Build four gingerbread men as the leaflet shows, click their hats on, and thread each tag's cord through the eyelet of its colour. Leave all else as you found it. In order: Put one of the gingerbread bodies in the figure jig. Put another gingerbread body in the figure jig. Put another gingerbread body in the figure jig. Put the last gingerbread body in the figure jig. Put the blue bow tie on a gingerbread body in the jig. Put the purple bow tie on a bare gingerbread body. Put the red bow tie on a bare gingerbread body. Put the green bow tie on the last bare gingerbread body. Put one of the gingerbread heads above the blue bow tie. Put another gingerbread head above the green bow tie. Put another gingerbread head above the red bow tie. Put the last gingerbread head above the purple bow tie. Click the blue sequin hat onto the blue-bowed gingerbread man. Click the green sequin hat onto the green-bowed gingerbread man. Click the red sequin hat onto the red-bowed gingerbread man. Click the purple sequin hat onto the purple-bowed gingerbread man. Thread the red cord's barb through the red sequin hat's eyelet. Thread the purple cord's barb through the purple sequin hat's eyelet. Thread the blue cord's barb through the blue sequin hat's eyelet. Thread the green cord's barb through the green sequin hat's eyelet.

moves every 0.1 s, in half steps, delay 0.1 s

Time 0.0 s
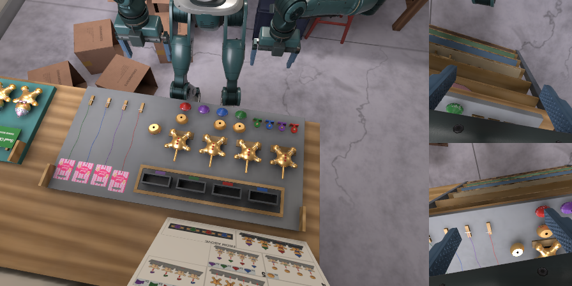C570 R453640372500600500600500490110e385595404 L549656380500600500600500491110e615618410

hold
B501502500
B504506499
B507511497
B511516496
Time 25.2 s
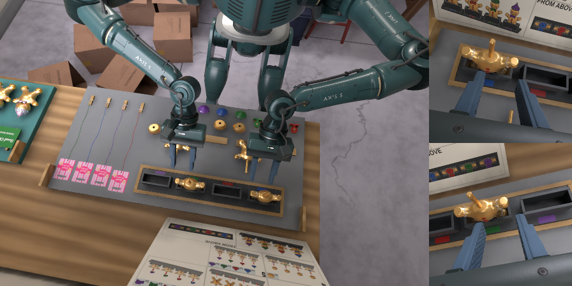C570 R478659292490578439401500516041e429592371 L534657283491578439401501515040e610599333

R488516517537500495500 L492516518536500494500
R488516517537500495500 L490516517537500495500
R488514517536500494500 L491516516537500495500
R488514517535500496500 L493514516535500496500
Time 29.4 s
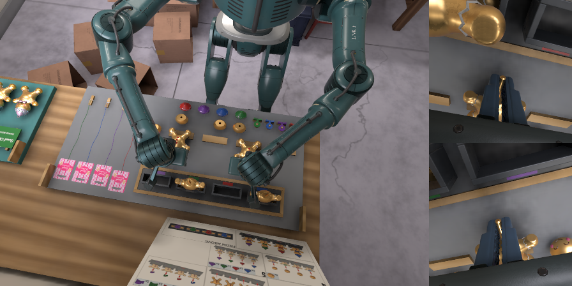C570 R470674305504597523401500517006e440604360 L527672295503597523401500516005e582613331

R494468493472500503500 L490468493472500505500
R492478492467500505500 L489476491467500505500e537468496
R491482492465500504500 L489480491465500504500e535466500
R491482492465500504500 L489484491464500506500e530474500
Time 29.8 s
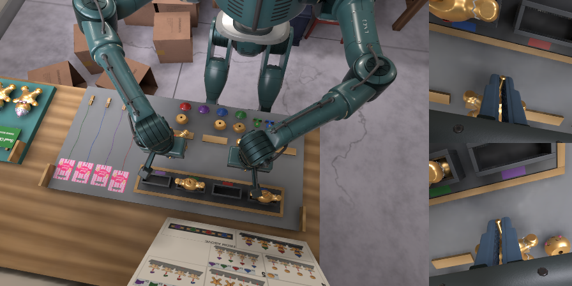C570 R468668303500600503401499517006e434598365 L525666293500600503401500516005e588608330

R491484492465500504500 L489486491464500506500e528478501
R491480490464500506500 L487480490464500506500
R491480492464500506500 L488480493465502504500
R491482492465500504500 L488480493465502504500
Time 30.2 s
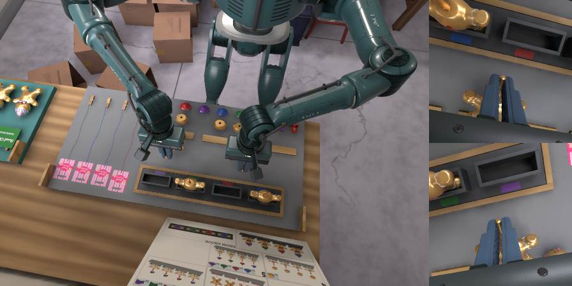C570 R466664301495596473401499517006e425593374 L522662292496596472401500516005e595601330

R491480492465500504500 L489480491464500506500
R492480492464500506500 L489480491464500506500
R492478492464500506500 L488478493464500506500
R492478492465500504500 L486476492464500506500e498482504
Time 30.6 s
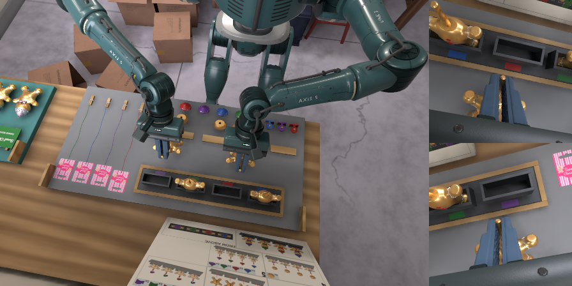C570 R464660300491587451401499517006e421592379 L520658290492586450401500516005e596598331

R491478492465500504500e483502523 L488478493465500504500e492482503
R490478493464500506500 L487476494465500504500
R492476494463500505500 L487476494464500506500
R492478494464500506500 L489476495464500506500
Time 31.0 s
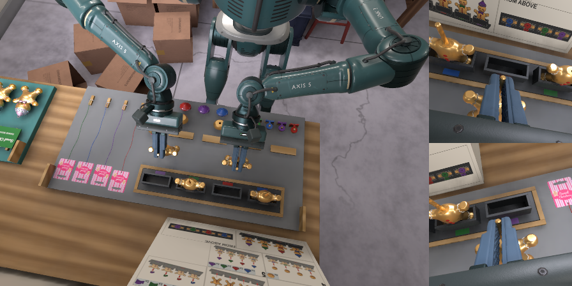C570 R462655298488570430401500517006e417593385 L517653289489570429401500516005e595595331

R492476492464500506500 L489476495465500504500
R492476494464500506500 L489476495465500504500
R491474496463500505500 L486474496464500506500
R492474494465500504500 L488476497465500504500
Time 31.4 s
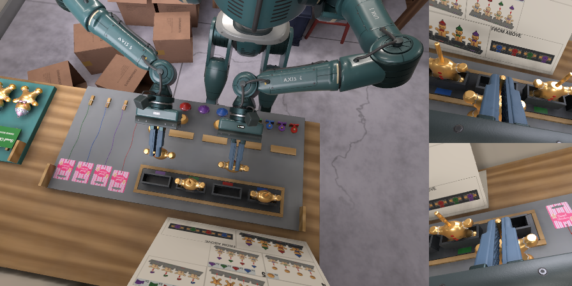C570 R460650297485548414401500517006e413598388 L515648287486548413401500516005e592595331

R493478495470500504500 L490478498470500504500
R495482498476500505500 L494484499476500505500
R496488500483500504500 L496490500483502504500
R498494499491500500500 L498494499491500500500
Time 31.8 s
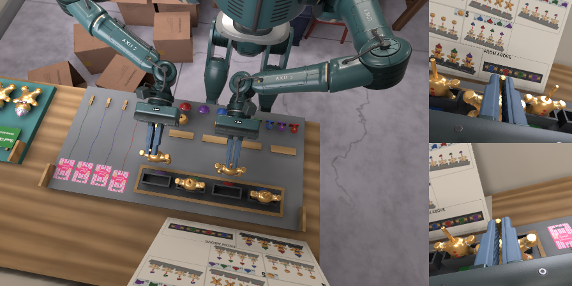C570 R459645296484529406401500517006e411603390 L513644287485528405401500516005e588596331

hold
L500500500500500500500
hold
R499500497 L500500496
R496500479 L497502477
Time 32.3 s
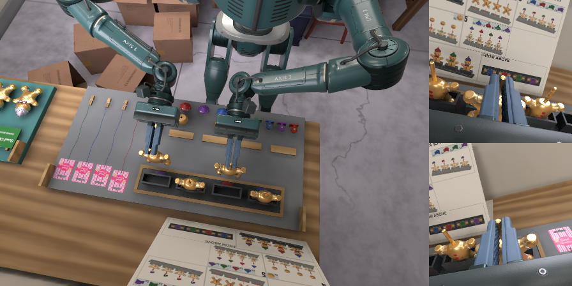C570 R459645296484526405401500517006e411604390 L513643287485526405401500516005e588597331

R494500458e514492478 L496506459
R495504447e516492474 L496508450
R494504449500498500500e516498474 L495506452503500499500e496502500
R496508463 L497510468e496498500
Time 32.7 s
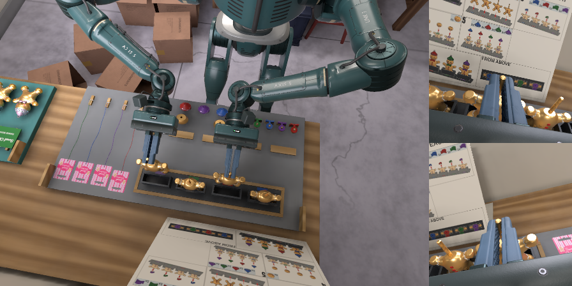C570 R458645289484526405401500517006e414604386 L512644279485526405401500516005e588598331

R497514481 L498514484e498506499
R499520493 L501520494e496514498
R498520499 L501520498
R499522502 L499522502
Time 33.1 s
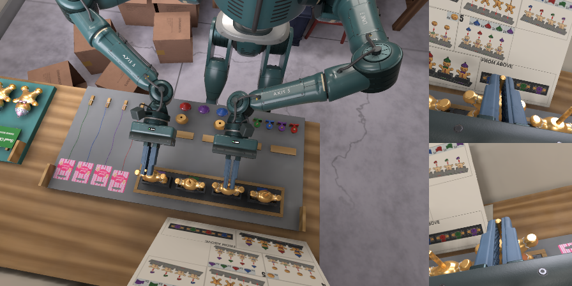C570 R457648283484526405401500516006e415605383 L511647274485527405401500516005e586600331

R500524500 L499522502
R500526500 L499526502
R500526500 L500526500
R500514500 L500516500
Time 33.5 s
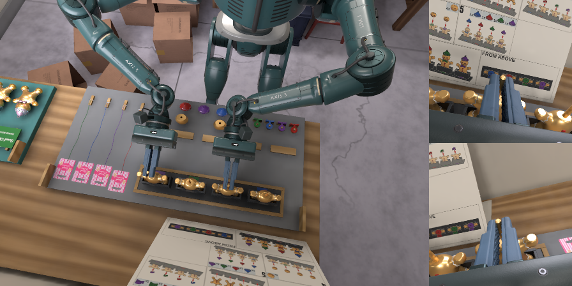C570 R457654283484526405401500516006e416608382 L511653274485527405401500515005e585604331

hold
R500500500 L499502502500502500500
hold
hold
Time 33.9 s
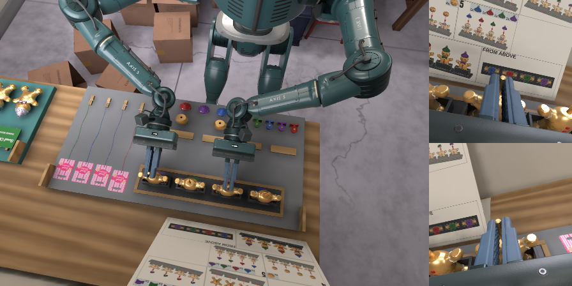C570 R457655283484526405401500516006e416609382 L511654274485527405401500516005e585604331

R500500500500500500519 L500502500500500500519
hold
hold
L500498500
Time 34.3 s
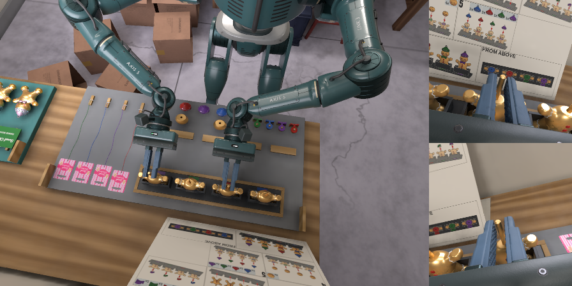C570 R457656283484526405401500516022e416609382 L511654275484526405401500516021e585604331

hold
hold
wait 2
R501498503 L501498503
R504484517 L504484517
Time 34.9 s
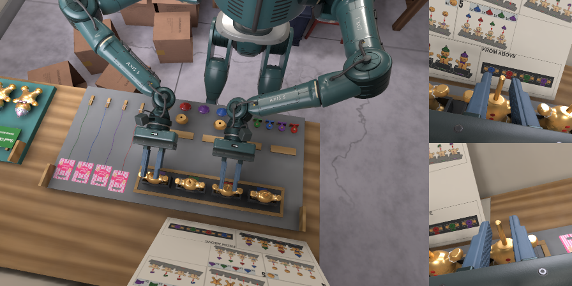C570 R457656283484526405401500516025e416609382 L511654275484526405401500516024e585604331

R506472536502500501500 L508472532504500500518
R513476554513500499500 L521478551514500498500
R519492565523500497500 L534498561523498497500
R522508569530500496500e492466518 L542514564528498495500
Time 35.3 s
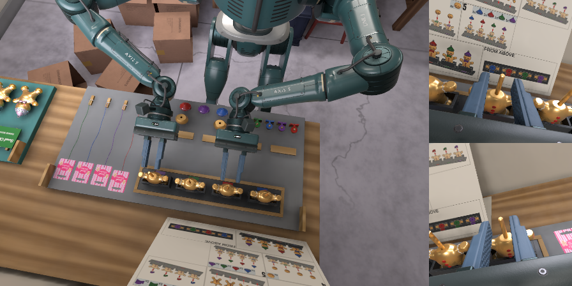C570 R459651291484530406401500516025e414606386 L514650282485531406401500516034e589600331

R522516569535500496500e496468514 L546524564533500495500
R523518567536500494500e497474512 L546528564536500494500e548482506
R523520567536500494500 L546530564536500494500e541488507
R522520569537500495500 L546530564536498494500e541490507
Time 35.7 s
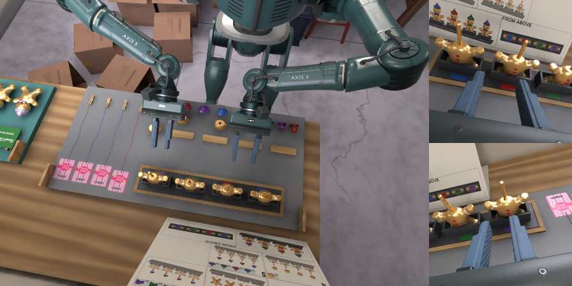C570 R464654306486552416401500516025e412599390 L524654296486553416401500516042e599596331

R524520570537500496500 L548528565536498494500
R524518570535500496500 L548526565535500496500
R524518570536502494500 L547528567537500495500
R522518569536502494500 L545528566536500494500
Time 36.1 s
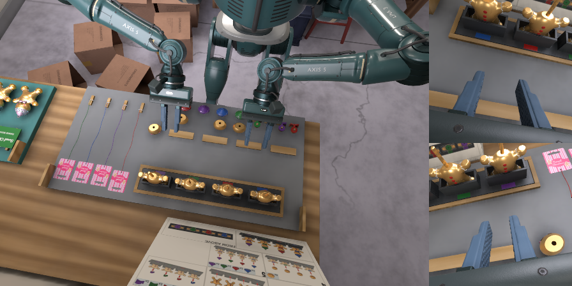C570 R469658321489573433401500516025e412595392 L534661310489573433401500516042e609595333

R522518569535500496500 L545526566536500494500
R524514565533500495500 L544524563533498495500
R520512559530500496500 L539520556530498496500
R514510548525500498500 L530516546524500495500
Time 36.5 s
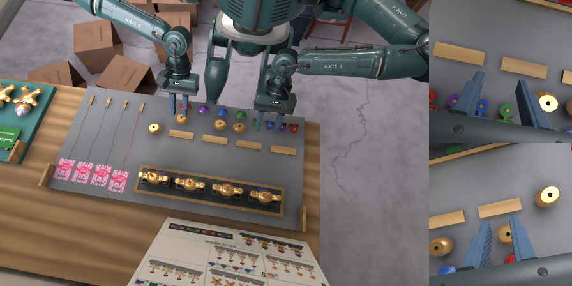C570 R475661336492588454401500517025e413593391 L544666325493588454401500516042e618596336

R511508533517500496500 L521512531517500496500
R506504516510500498500 L511506516
hold
L500500500
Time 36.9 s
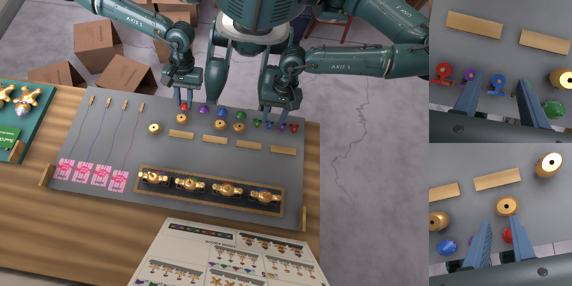C570 R477663344494594466401500517025e413592390 L549669332495594466401500516042e622597337

R500500500
L500502500500500500489
L500516500
L500530500
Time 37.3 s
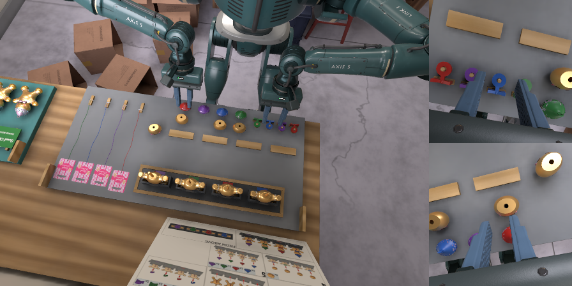C570 R477663344494594467401500517025e413592390 L549670332495594466401500516031e622598337

L500530500
L499526502
L499522502
L500520500
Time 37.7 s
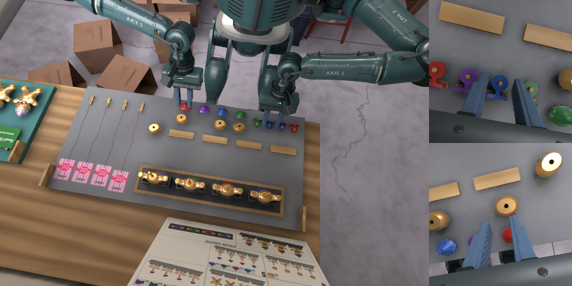C570 R477663343494594467401500517025e413592390 L549676332495594466401500516031e621601336

L500512500
hold
hold
L500500500500502500468
hold
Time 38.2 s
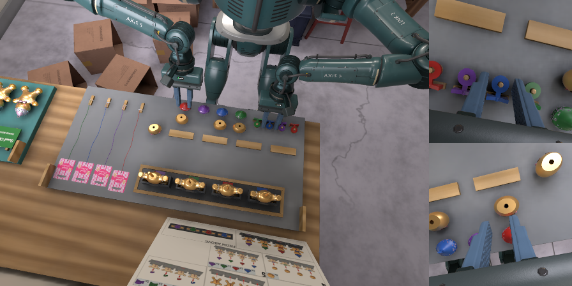C570 R477663343494594467401500517025e413592390 L549678332495594466401500516031e621602336

L500500500
hold
L500498500
L500486500
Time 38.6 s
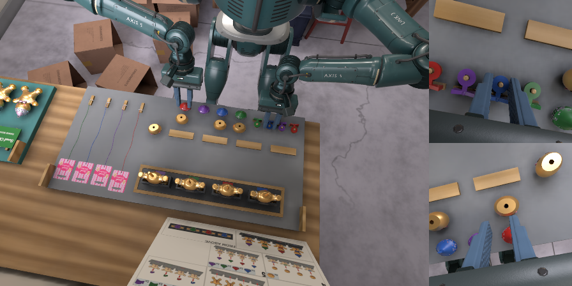C570 R477663343494594467401500517025e413592390 L549678332494594466401500517021e621602336

L500472500e503476503
L499456497
L500448491
L494448464
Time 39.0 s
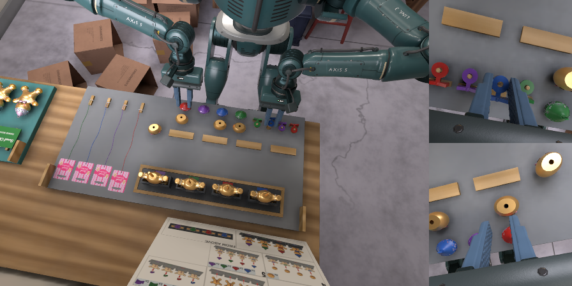C570 R477663343494594467401500517025e413592390 L549669331494594466401500517021e622596337

L490452434
L486460413
L485468406500498500500
L484472403
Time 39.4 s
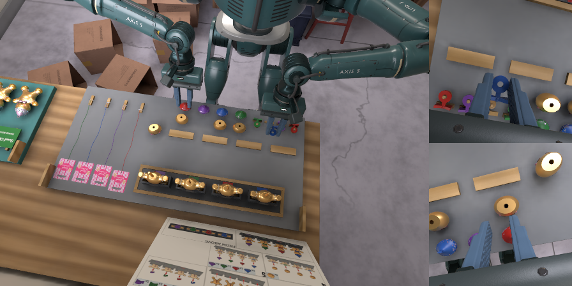C570 R477663343494594467401500517025e413592390 L546660317494594466401500516021e623593338

L484472403
L484472403e467492490
L485472406
L484472412
